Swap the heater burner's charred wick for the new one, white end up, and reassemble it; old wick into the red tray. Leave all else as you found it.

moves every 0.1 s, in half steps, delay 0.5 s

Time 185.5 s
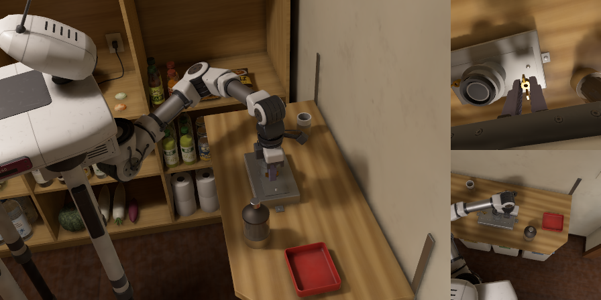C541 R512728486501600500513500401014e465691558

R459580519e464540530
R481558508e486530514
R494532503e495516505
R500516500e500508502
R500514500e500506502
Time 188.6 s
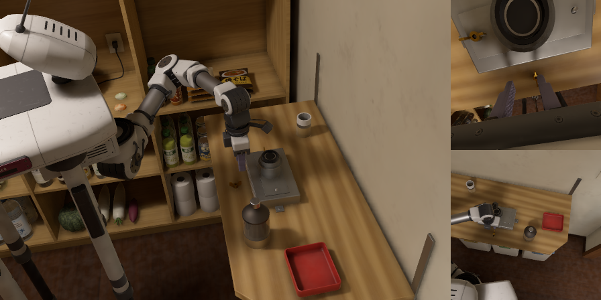C541 R494732505500600500513500401038e440692575

R511556511
R502530502
hold
hold
hold
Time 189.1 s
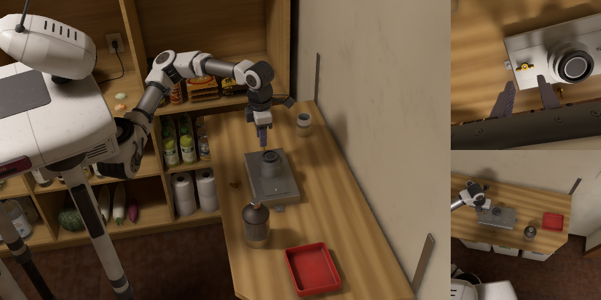C541 R510728522500600500513500401038e439688575

R482504500
R466510500
R470522500
R490532499
R516528498
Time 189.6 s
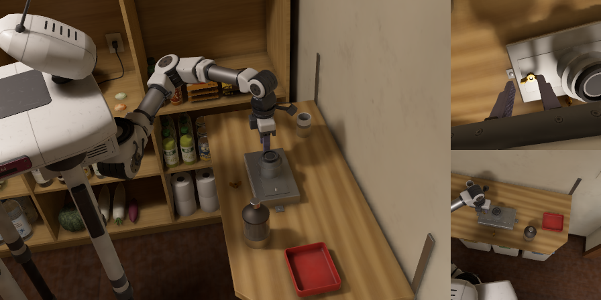C541 R511735524500600500513500401038e440692576

R532514500
R544500505
R545500511
R532500520
R513500528
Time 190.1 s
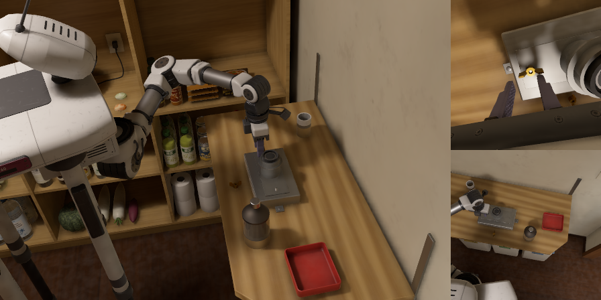C541 R507740524500600500513500401038e436694578

R498500532
R488500533
R475500523
R463498510
R456500497
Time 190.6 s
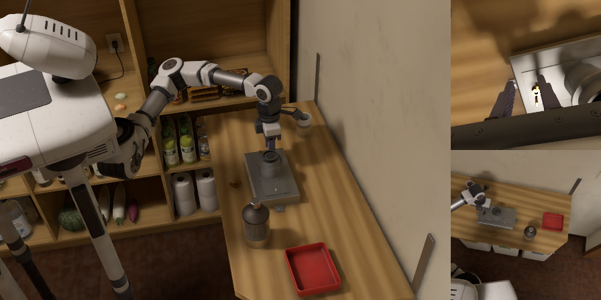C541 R516740526500600500513500401038e442695576

R455500489
R468500478
R487498470
R502500468
R512500469
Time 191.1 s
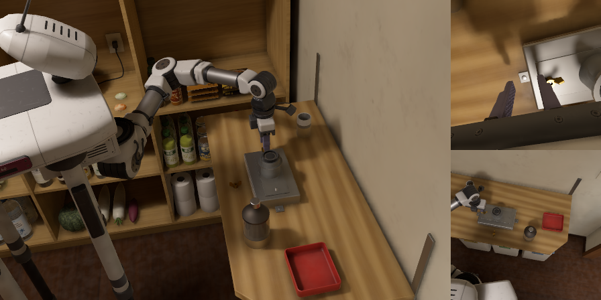C541 R511740531501600500513500401038e436696578

R525500477
R538500488
R544500503
R545500511
R532502522
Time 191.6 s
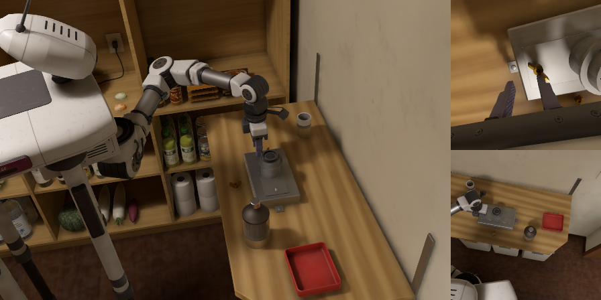C541 R506740526500600500513500401037e434695579

R513502528
R498500534
R488498533
R475500523
R463500510
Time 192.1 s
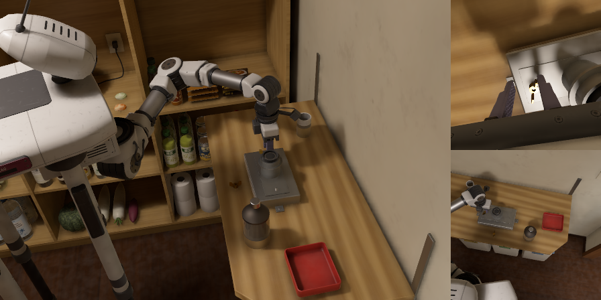C541 R515740525500600500513500401038e441695576

R456500497
R457500489
R470500478
R485498470
R502500466
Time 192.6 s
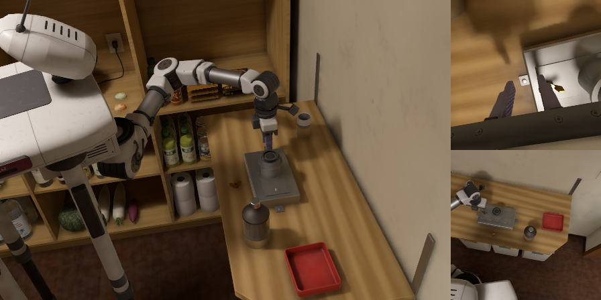C541 R513740532500600500513500401038e438696578

R510500469
R525500479
R537500490
R546500501
R545500511
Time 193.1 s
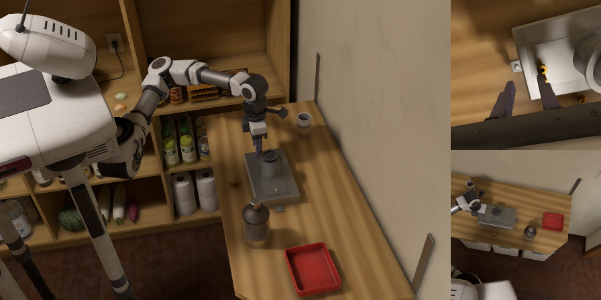C541 R506740528500600500514500401037e433695579

R532500522
R513500530
R498500532
R488500531
R475500523
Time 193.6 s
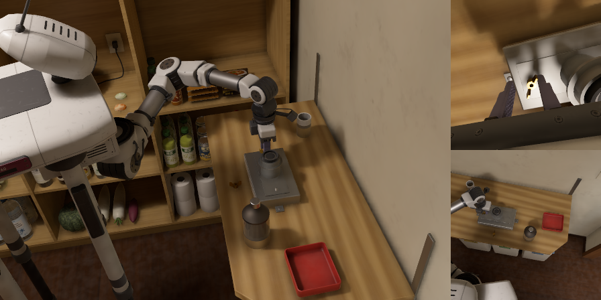C541 R513740524500600500513500401038e440695576

R462500512
R456500497
R457500489
R468500478
R485500472
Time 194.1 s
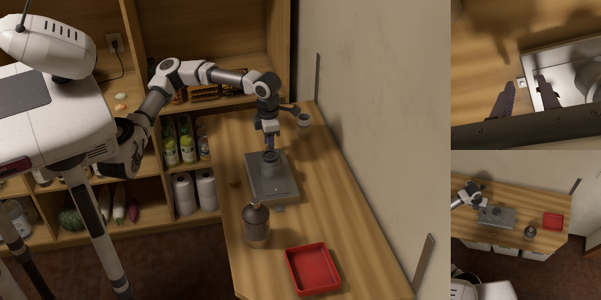C541 R514740531500600500513500401038e439696577

R502500466
R512500467
R525500477
R537500490
R544500503
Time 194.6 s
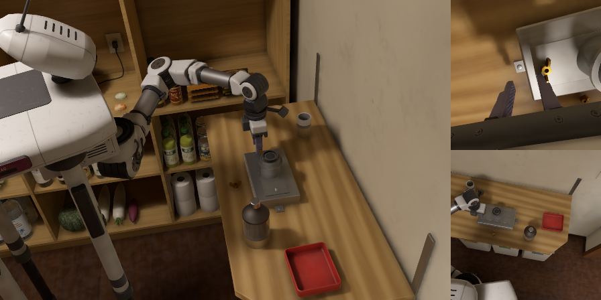C541 R505740529501600500513500401038e432696580

R545500511
R532502522
R513502530
R498500534
R490500531
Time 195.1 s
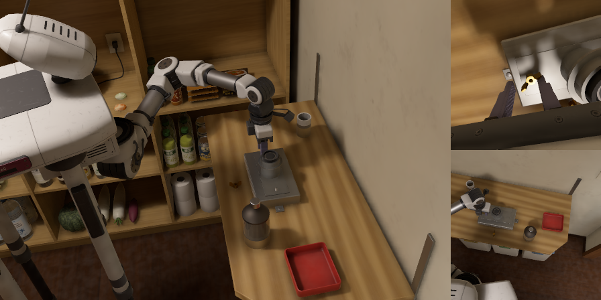C541 R510740524500600500513500401038e438695577

R475500521
R463500510
R454498499
R455498489e469492508
R470500478e486490502
